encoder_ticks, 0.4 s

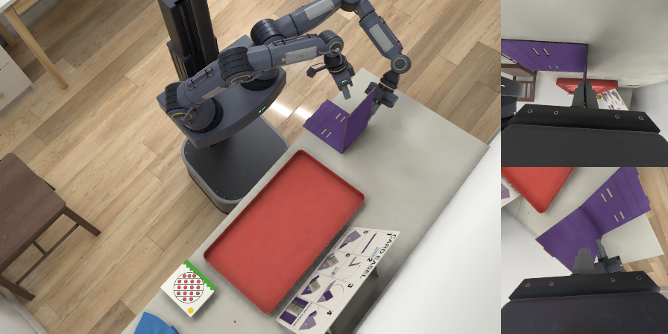R joints -52 56 16 65 -46 69 12, 428 247 254, 42 6 -91, -83 44 -35, 0. L joints 72 61 65 82 -23 68 -97, 484 325 84, 14 -77 -62, 99 15 4, 2. Torso joints 468. Base. Camera 982 -512 1694, -36 21 -91, 63 77 -7
1454,2683,2224,2788,1527,2834,2189,0,2866,2746,2790,2984,1790,2816,940,2,468,0,0,2048

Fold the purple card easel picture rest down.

1486,2719,2278,2660,1497,2913,1773,0,2911,2746,2813,3040,1778,2758,894,0,468,0,0,2048
